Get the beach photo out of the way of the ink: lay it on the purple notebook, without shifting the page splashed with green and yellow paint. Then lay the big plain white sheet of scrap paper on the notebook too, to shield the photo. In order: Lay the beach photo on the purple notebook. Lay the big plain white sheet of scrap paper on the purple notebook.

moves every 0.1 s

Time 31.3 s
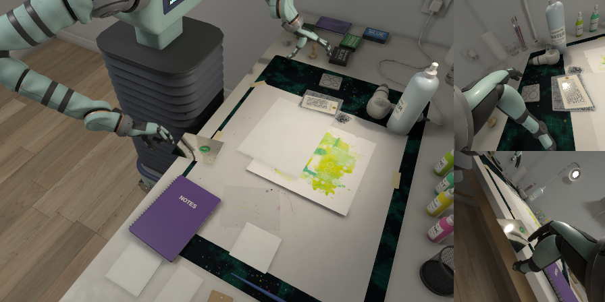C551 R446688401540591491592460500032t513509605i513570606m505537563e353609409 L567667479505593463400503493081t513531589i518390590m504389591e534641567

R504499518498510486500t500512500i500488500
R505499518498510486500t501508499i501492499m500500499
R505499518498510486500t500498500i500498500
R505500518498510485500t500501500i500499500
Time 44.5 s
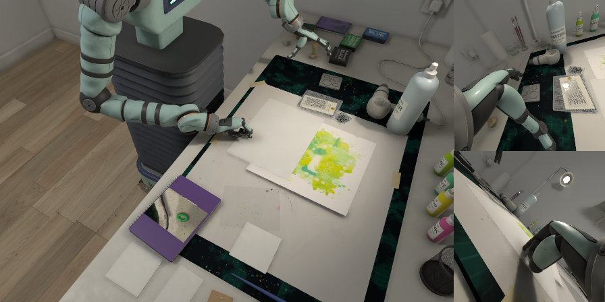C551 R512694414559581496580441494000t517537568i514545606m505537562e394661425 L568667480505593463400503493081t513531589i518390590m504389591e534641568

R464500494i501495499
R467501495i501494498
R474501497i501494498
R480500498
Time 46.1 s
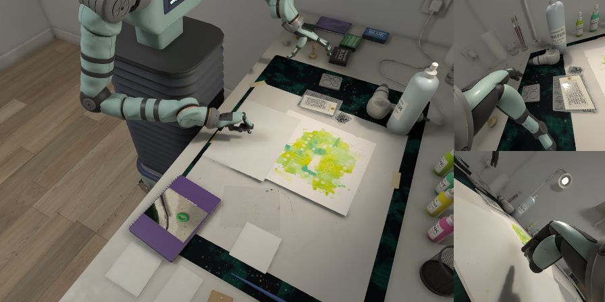C551 R513688413559581496581441494000t517537568i515540605m505537562e396662426 L567667480505593463400503493081t513531589i518390590m504389591e534641568

R501502503
R503507504
R502510503
R500511502
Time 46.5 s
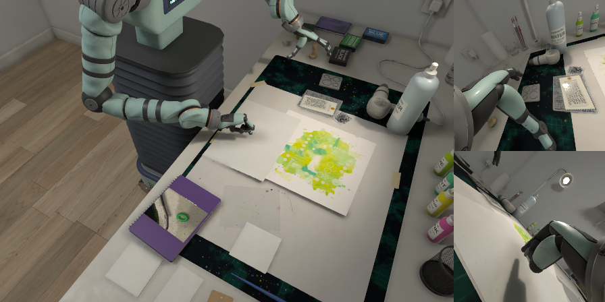C551 R514691415559581496580441494000t517537568i515540605m505537562e397662426 L568667480505593463400503493081t513531589i518390590m504389591e534641568

R499509501
R498505500
R493502499
R487501498500500501500
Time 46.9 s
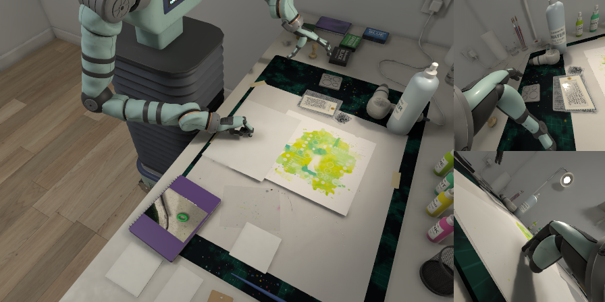C551 R513694415559581496580441494000t517537568i515542605m505537562e396662426 L567667480505593463400503493081t513531589i518390590m504389591e534641568

R480501496i500498499
R474500494i500497499
R469500493
R466500492i500497499
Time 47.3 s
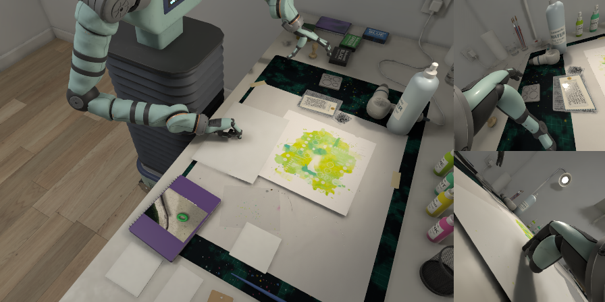C551 R502694412558581496581441494000t517537568i514544606m505537562e387657423 L567667480505593463400503493081t513531589i518390590m504389591e534641568

R464500492
R465500493i500496499
R469500494i501493498
R474500495
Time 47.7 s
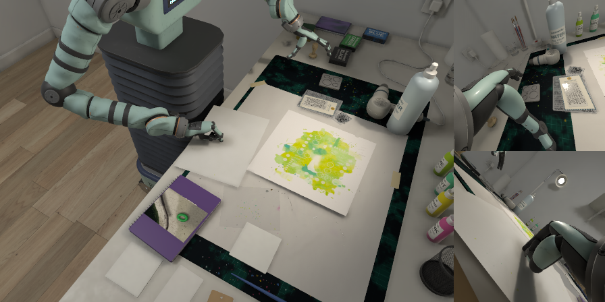C551 R488694409558581496581441494000t517537568i514543606m505537562e375647418 L567667480505593463400503493081t513531589i518390590m504389591e534641568

R480500496
R485499497500500499500i501494498
R491492498502499496500i501494498
R495484499505499492500
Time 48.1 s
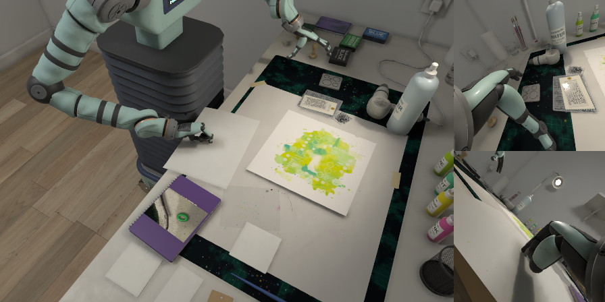C551 R481692408561579497579439494000t517537568i515538604m505537562e370642414 L567667480505593463400503493081t513531589i518390590m504389591e534641568

R498477499507499488500i500499500
R498474500509499486500i500501500
R498477500509499485500e501488481
R498482500507500487500e503493486
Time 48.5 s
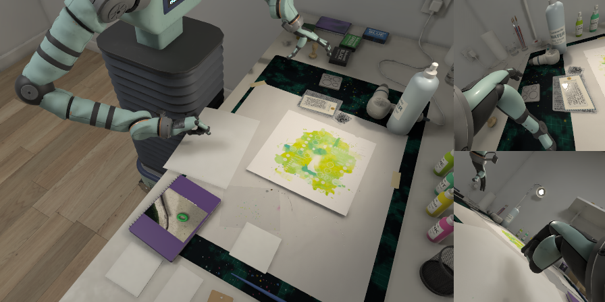C551 R481683408573568506568428487000t517537568i515537604m505537562e369636406 L567667480505593463400503493081t513531589i518390590m504389591e534641568

R499490500504500492500i499504501
R500496501i499503501
hold
hold
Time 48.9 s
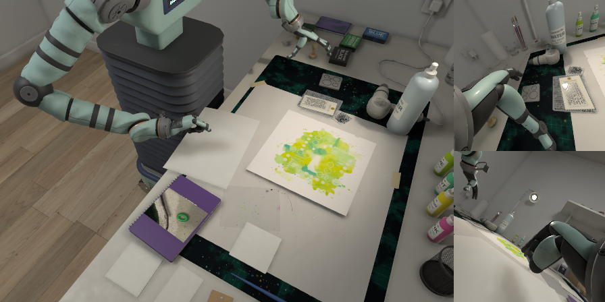C551 R481680408580560509560422483000t517537568i515539604m505537562e370635404 L567667480505593463400503493081t513531589i518390590m504389591e534642568

hold
hold
R500499501
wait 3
Rt500501506i499509503
Rt499494523i498525504
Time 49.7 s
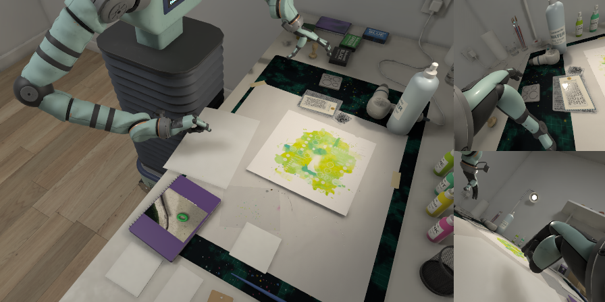C551 R481680408580560509560422483000t517537568i514540605m505537562e370635404 L567667480505593463400503493081t513531589i518390590m504389591e534642568

Rt497475536i497540502
Rt496455530i499540499
Rt497459516i500531496
Rt498473502
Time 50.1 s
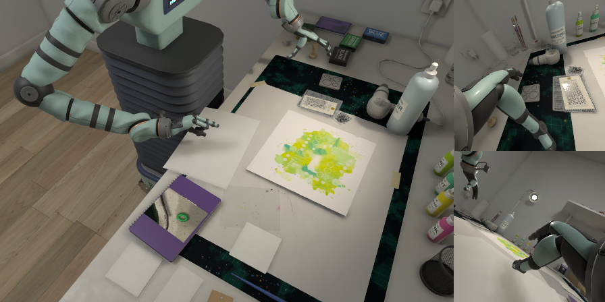C551 R481680408580560509560422483045t514501606i512582606m505537562e370635404 L567667480505593463400503493081t513531589i518390590m504389591e534642568

Rt499488498
hold
R499499502t500504501i500498501
R493499505500501499500t500511501i500492502
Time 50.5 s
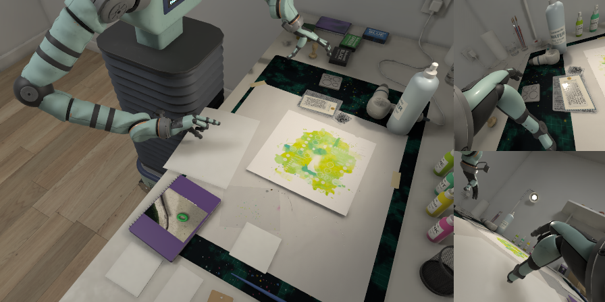C551 R481680408580560509560422483059t513491604i513589604m505537562e370635404 L567667480505593463400503493081t513531589i518390590m504389591e534642568

R485499509500502498500t500512501i500489502
R478501513499503498500t500511500i500488501
R472502517499505497500t500509500
R467502520499506496500t500510499i500497498
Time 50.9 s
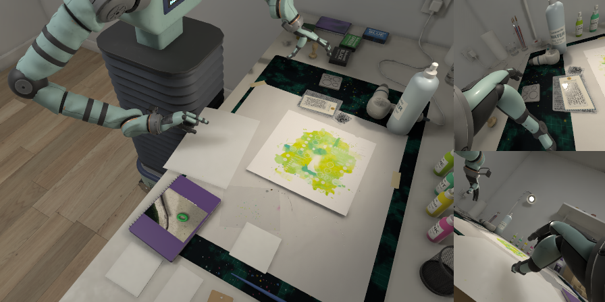C551 R472681413582557504557420481038t513505605i513574607m505537562e364633412 L567667480505593463400503493081t513531589i518390590m504389591e534642568

R464504522499506496500t500511500i500496499
R466513520499506496500t500510499i500492499
R472522517499506495500t500509500i500489500
R487529510499505496500t500502500i500489500
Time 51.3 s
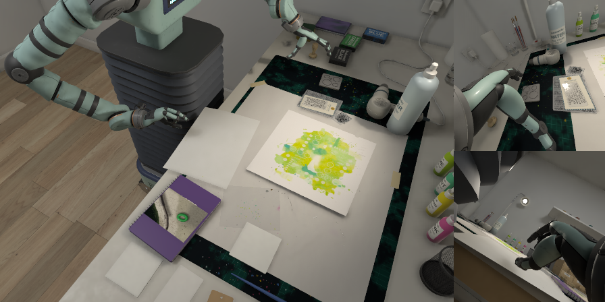C551 R458686422586551495549416477023t513516604i513566605m505537562e359632424 L567667480505593463400503493081t513531589i518390590m504389591e534642568

R502532502500505497500t500502500i500495500
R513523498500503498500t499500500i500497500
R519511497t500504499i500495499
R517503496t500501500i500497500
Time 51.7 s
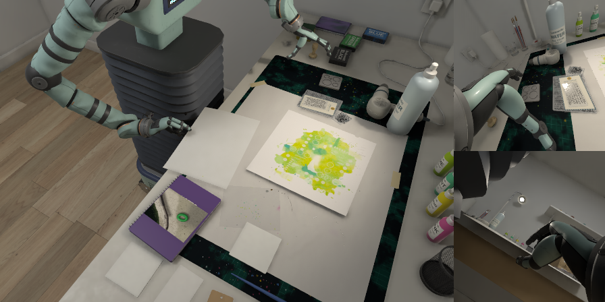C551 R462697422587548491545414475017t513518604i513560605m505537562e366642427 L567667480505593463400503493081t513531589i518390590m504389591e534642568

R512499497t500503499i500496499
R506498499t501508499i501492498m500500498
R501498500500501500500t500501500i500499500m500500501
Rt500505499i500495499m500500499
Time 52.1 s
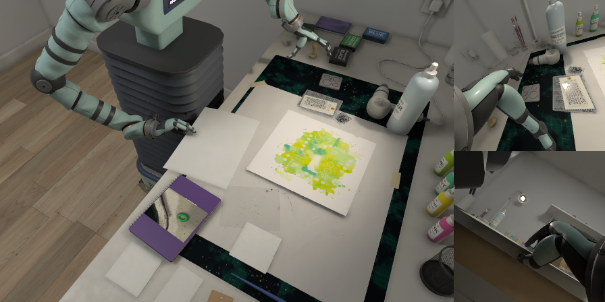C551 R466697421587548491545414475010t513523604i514554604m505537561e367644427 L567667480505593463400503493081t513531589i518390590m504389591e534642568

Rt499496501i499505501m500500501
Rt499500501i499500501
R499497500t500502501i500499501
R499496500t500504500
R500495501t500505500i500494500
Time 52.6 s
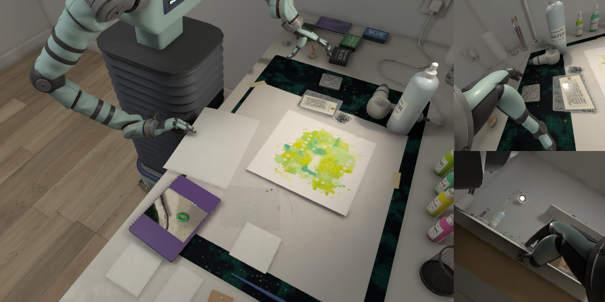C551 R466696421587548490545414475008t513524604i513554605m505536562e367643427 L567667480505593463400503493081t513531589i518390590m504389591e534642568

R500495501t500505500i500495500
R499495500i500495500
R499495500t500504500i501494500
R500495500t500504500i501494500
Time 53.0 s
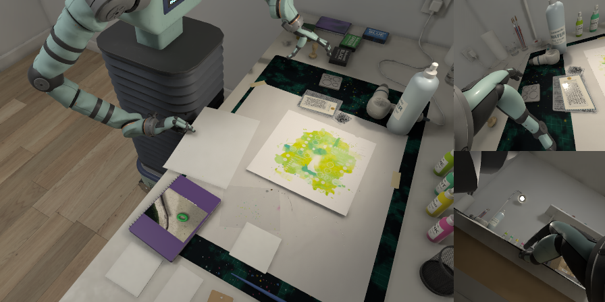C551 R466695421587548490545414475002t513529604i513549606m505537562e366642427 L567667480505593463400503493081t513531589i518390590m504389591e534642568

R500495501t500504500i501494499
R499495501t500504500i501494499
R499495500t500505500i501495499
R500495500t500505500
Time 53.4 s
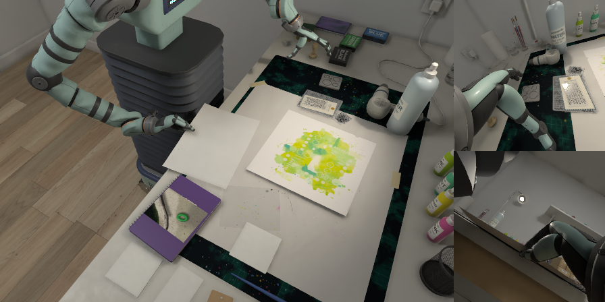C551 R466693421587549490545414475000t513532605i514544606m505537562e365641427 L567667480505593463400503493081t513531589i518390590m504389591e534642568

R500494500t500506499i501495498
R501488500499501498500t499508499
R503481499498503497500t500507498
R505474498496505495500t500511496i501489496m500500499
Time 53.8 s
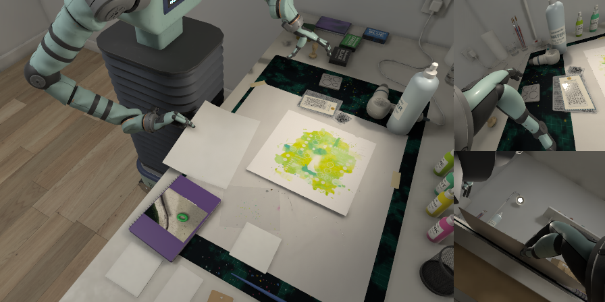C551 R467688420588546488543413475000t513535606i514544606m505537562e364640429 L567667480505593463400503493081t513531589i518390590m504389591e534642568

R506467498495506493500t502517493i503483493m500500497
R508459497494507492500t502519492i503481492
R509453497494508491500m500500497
R509450496493509489500m500500497
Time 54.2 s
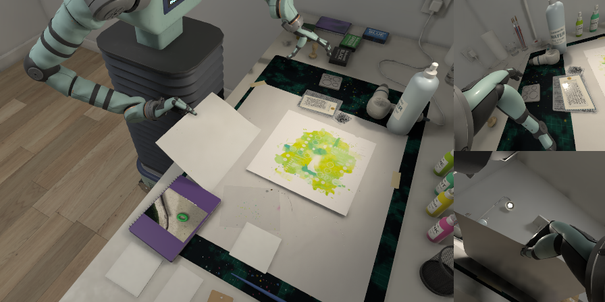C551 R470673419590537477532408479000t512535605i514542605m505537559e362639436 L567667480505593463400503493081t513531589i518390590m504389591e534642568

R509449494493509489500i503483492e501502515
R509451487496506493500t503519492m500500497
R507456477498503497500
R502469465499501498500m500500498
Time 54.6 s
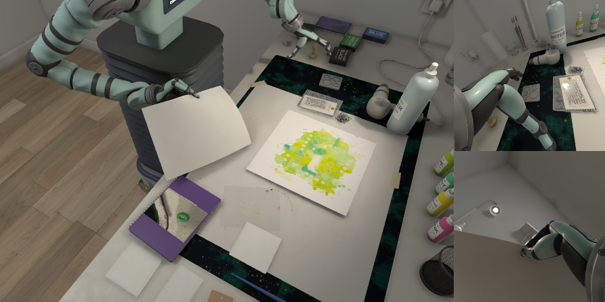C551 R474649412590524464519403483000t511535605i515542605m505537556e362638439 L567667480505593463400503493081t513531589i518390590m504389591e534642568

R497482454m500500498
R494492449m500500498
R493498447m500501498
R493499447
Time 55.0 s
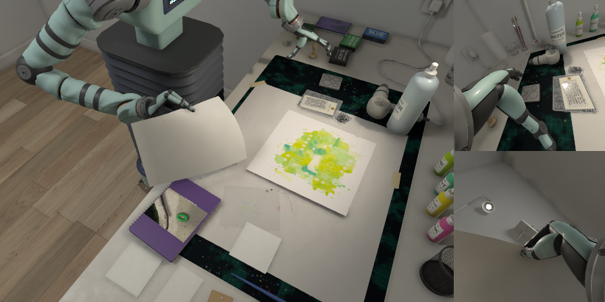C551 R472645390591523465518403484000t511535605i515542605m505537554e361636426 L567667480505593463400503493081t513531589i518390590m504389591e534642568

R493499447
R493499447
R492499447
R492499447
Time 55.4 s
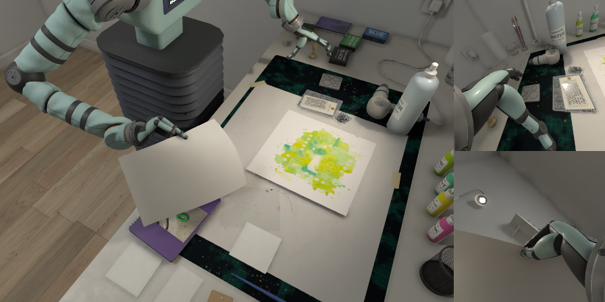C551 R469645366591523465518403484000t511535605i515542605m505538553e363631411 L567667480505593463400503493081t513531589i518390590m504389591e534642568

R492500447
R488505450e511488471
R484512457
R478524481501501501500
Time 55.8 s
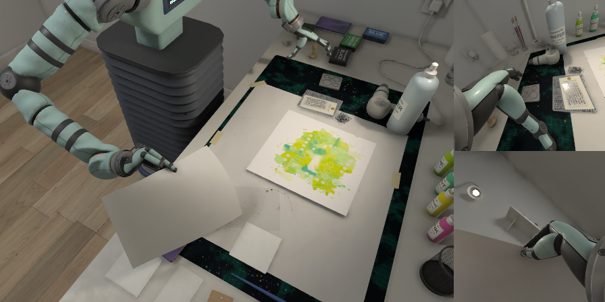C551 R464648345591523465518403484000t511535605i515542605m505538553e368627399 L567667479505593463400503493081t513531589i518390590m504389591e534641568

R474535506502501503500
R474540519503501504500
R477541521505500505500
R480541519505500506500
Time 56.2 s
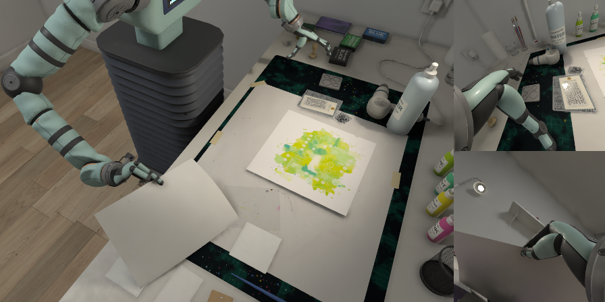C551 R453665350589529466523405479000t511535605i515542605m505538553e366629404 L567667480505593463400503493081t513531589i518390590m504389591e534642568

R483538516504500506500
R486532513504500505500
R489526510504500504500
R491519507502500503500
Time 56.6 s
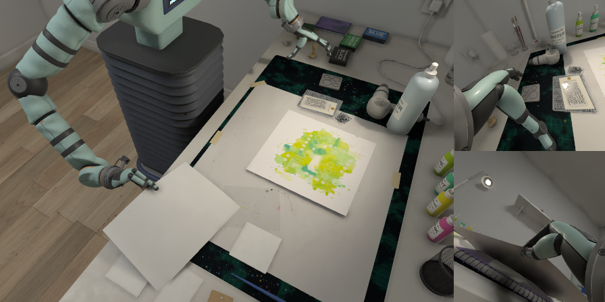C551 R447681356587537468530408473000t511535605i515542605m505538553e366633408 L567667480505593463400503493081t513531589i518390590m504389591e534641568

R493512506501500502500
R497505504501500501500
hold
hold
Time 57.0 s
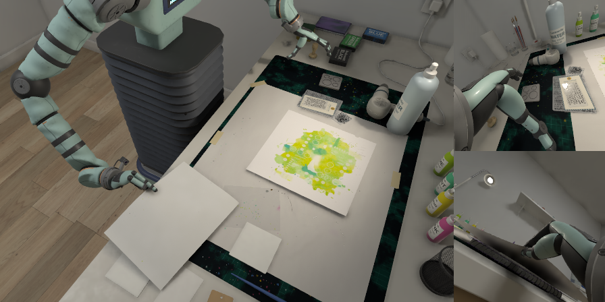C551 R445685358586539468531409472000t511535605i515542605m505538553e367634409 L567667480505593463400503493081t513531589i518390590m504389591e534642568

hold
hold
hold
R499498501
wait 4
R499499501
R499501501t502508497i501493497m500500501
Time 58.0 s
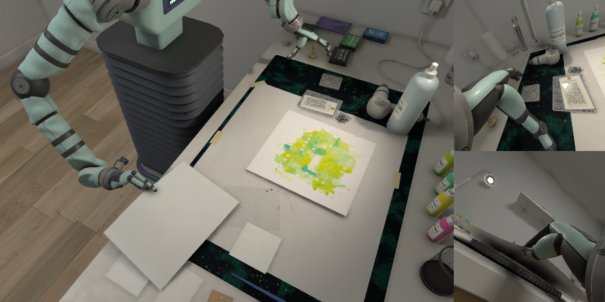C551 R445685358586539468531409472000t511535605i515542605m505538553e367634409 L567667480505593463400503493081t513531589i518390590m504389591e534642568

R498502502t501481503i498520503m500499505
R497501503t500459500i498539501m500499509
R495501505t502454497i499546497
R493501506t501467496i500532496m500499504
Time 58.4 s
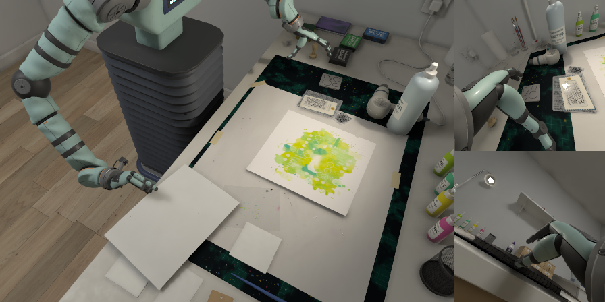C551 R444686359586539468531409472038t512506607i512575607m505536560e367635409 L567667480505593463400503493081t513531589i518390590m504389591e534642568

R491500508m500500502
R488500511t500482495
R485498513t500479494
R484494514t500477493
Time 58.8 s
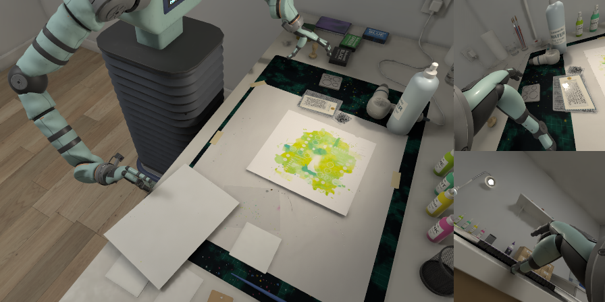C551 R439686363586540468531409472055t513495604i513589604m505536562e364633412 L567667480505593463400503493081t513531589i518390590m504389591e534642568

R486485513t500489497
R488476512t500501501
R490469509t500506502
R493465507
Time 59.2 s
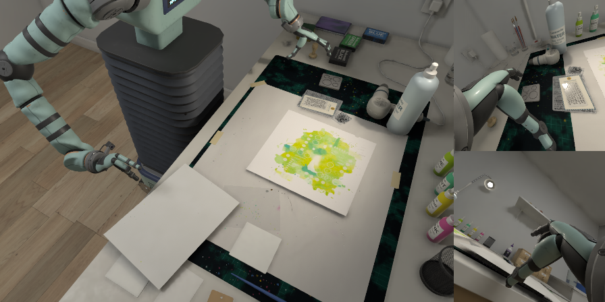C551 R434677368586540468532409472065t513486602i513589604m505536562e356624416 L567667480505593463400503493081t513531589i518390590m504389591e534642568

R495464506e486469500
R496465504t500502501e488470500
R498471502
R499479501
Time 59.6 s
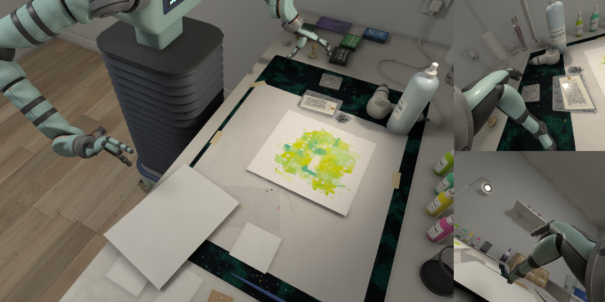C551 R432663369586540468532410471061t513490603i513589604m505536562e351611417 L567667480505593463400503493081t513531589i518390590m504389591e534642568

R499488501
hold
hold
R500499500500500500500
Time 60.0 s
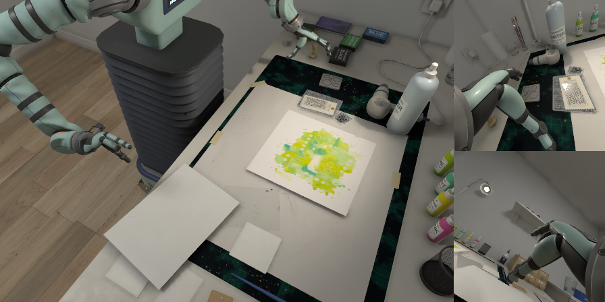C551 R432660369586540468531409472061t513490603i513589604m505536562e350609417 L567667480505593463400503493081t513531589i518390590m504389591e534642568

hold
R500498501
hold
hold
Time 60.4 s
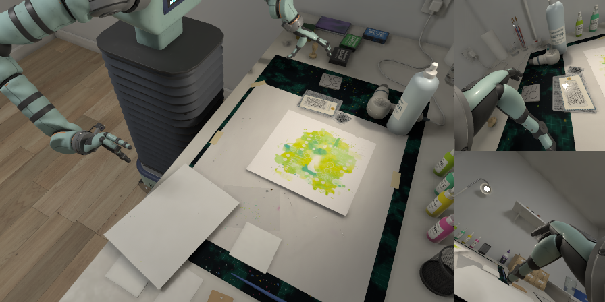C551 R432660369586540468531409472061t513489603i513589604m505536562e350609417 L567667480505593463400503493081t513531589i518390590m504389591e534642568

hold
hold
hold
hold
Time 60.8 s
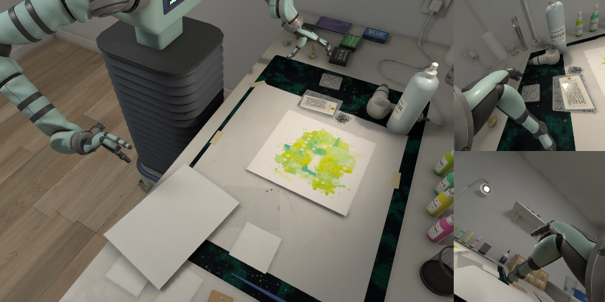C551 R432660369586540468531409472061t513489603i513589604m505536562e350609417 L567667480505593463400503493081t513531589i518390590m504389591e534642568

done
